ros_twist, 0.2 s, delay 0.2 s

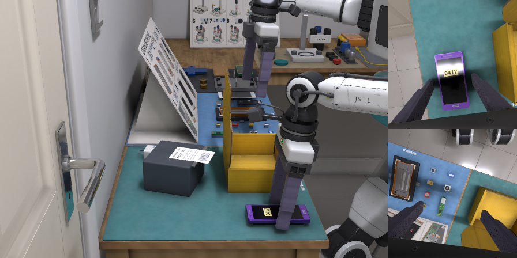R 432 -194 947, 9 -3 -100, 14 99 -2, 128. L 536 180 805, 12 -4 -99, -30 -95 0, 85. Base. Camera 966 962 1355, -28 -88 -39, -95 30 0

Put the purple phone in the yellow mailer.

right_twist: {linear: {x: 0.000, y: 0.000, z: 0.000}, angular: {x: 0.00, y: 0.00, z: 0.00}}
right_gripper: {position: 0.088}
left_twist: {linear: {x: 0.000, y: 0.000, z: 0.000}, angular: {x: 0.00, y: 0.00, z: 0.00}}
left_gripper: {position: 0.050}
cmd_vel: {linear: {x: 0.000, y: 0.000}, angular: {z: 0.00}}
